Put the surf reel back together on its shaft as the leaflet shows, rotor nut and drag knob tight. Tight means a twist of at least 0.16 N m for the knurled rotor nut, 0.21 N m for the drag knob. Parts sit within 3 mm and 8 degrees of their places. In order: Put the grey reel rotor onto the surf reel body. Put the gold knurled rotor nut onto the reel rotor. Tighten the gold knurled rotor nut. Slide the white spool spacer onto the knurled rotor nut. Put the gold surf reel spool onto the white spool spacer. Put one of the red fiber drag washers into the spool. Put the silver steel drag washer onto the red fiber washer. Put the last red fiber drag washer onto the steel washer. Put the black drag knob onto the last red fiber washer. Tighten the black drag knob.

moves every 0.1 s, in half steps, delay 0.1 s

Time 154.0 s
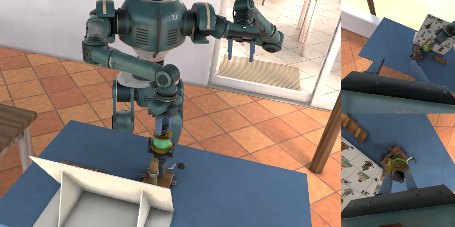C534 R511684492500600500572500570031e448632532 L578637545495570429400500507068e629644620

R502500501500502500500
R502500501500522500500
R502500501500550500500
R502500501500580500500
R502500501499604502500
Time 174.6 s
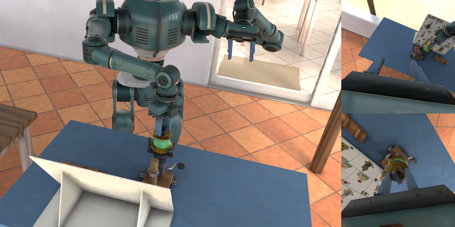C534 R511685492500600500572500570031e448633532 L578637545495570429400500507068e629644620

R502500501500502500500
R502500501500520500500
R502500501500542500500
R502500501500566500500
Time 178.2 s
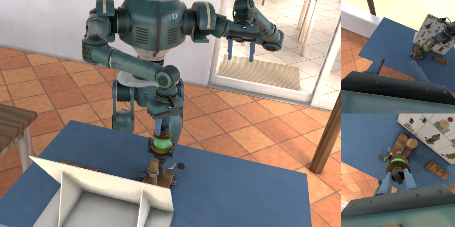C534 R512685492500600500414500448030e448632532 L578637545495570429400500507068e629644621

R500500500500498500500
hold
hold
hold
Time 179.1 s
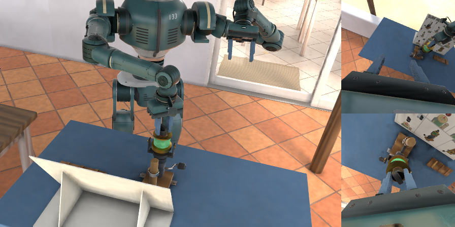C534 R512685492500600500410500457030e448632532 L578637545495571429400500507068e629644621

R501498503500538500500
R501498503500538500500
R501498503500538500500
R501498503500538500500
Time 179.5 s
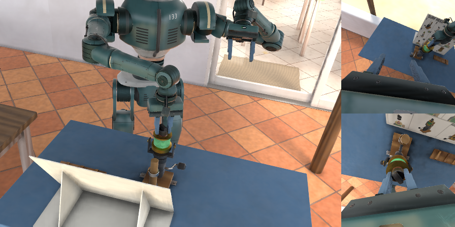C534 R511685492500600500402500480031e448631532 L578637545495570429400500507068e629644621

R502498501500534500500
R500498500500526500500
hold
hold
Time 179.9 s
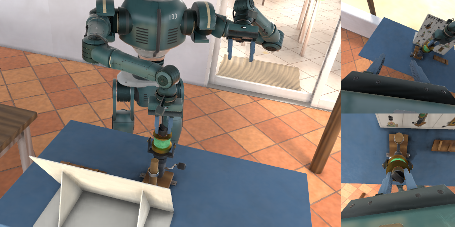C534 R511685492500600500400500500031e448631532 L578637545495570429400500507068e629644621

R500498500500504500500
hold
R500498500500506500500
R500498500500520500500
R500498500500532500500
R500498500500524500500
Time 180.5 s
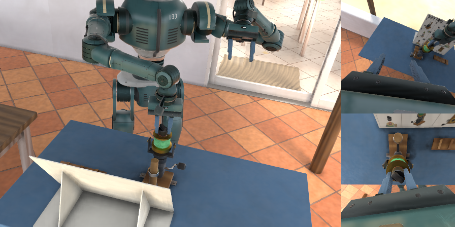C534 R512685492500600500400500505031e448631532 L578637545495570429400500507068e629644621

hold
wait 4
R500496500
hold
hold
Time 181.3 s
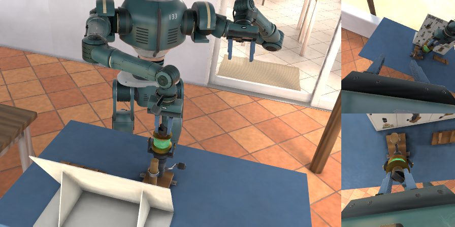C534 R512685492500600500401500514031e448631532 L578637545495570429400500507068e629644621

R500496500500502500515
hold
hold
hold
hold
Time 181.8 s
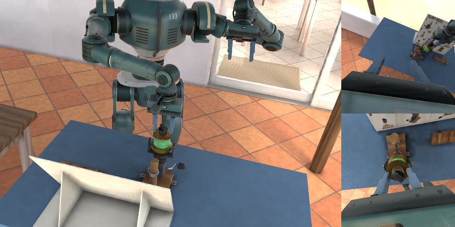C534 R512685492500600500401500515046e448631532 L578637545495570429400500507068e629644621

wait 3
R500502500
hold
R500502500
hold
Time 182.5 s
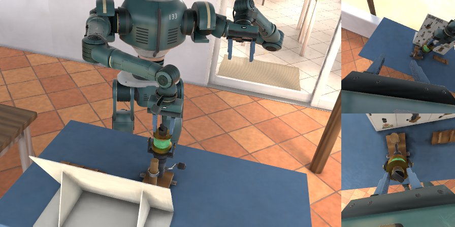C534 R512685492500600500401500515046e448631532 L578637545495570429400500507068e629644621

hold
R500478500500500500524
R499454502498500499500
R493446512493500495500
R484450524486500492500
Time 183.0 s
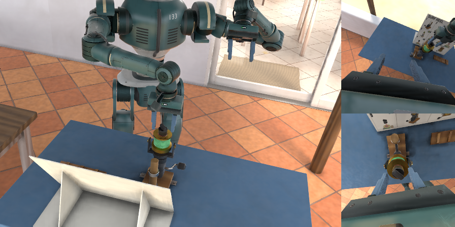C534 R512681492500600499401500515059e448629532 L578637545495570429400500507068e629644621

R476462534479502488500
R473474541476502484500
R472482545474500483500
R474482545474500483500
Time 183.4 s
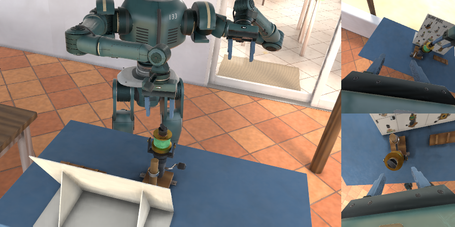C534 R507672499509598485402511515070e432625533 L578637545495570429400500507068e629644621

R473480547474500483500
R472482545476498484500
R477484536481498488500
R483488526487500490500
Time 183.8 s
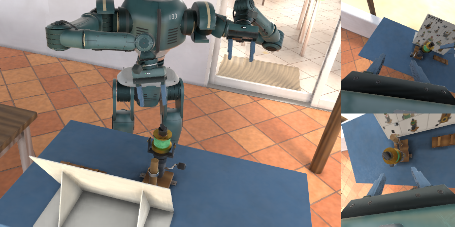C534 R501668509521592466404526511070e415624537 L578637545495570429400500507068e629644621

R492494514493500495500
R499500504498500499500
hold
hold
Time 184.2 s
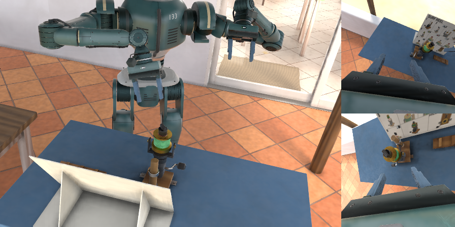C534 R499667513525588460405531509070e411624538 L578637545495570429400500507068e629644621

hold
hold
hold
hold
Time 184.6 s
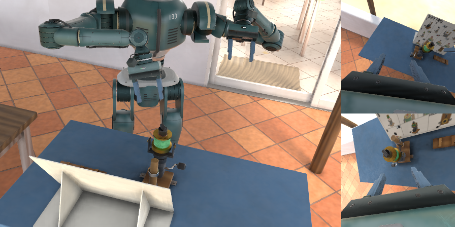C534 R499667513525588460405530509070e411624538 L578637545495570429400500507068e629644621

hold
hold
hold
hold
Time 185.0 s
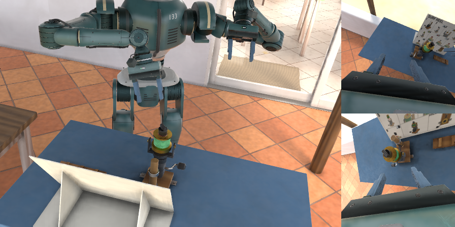C534 R499667513525588460405530509070e411624538 L578637545495570429400500507068e629644621

done
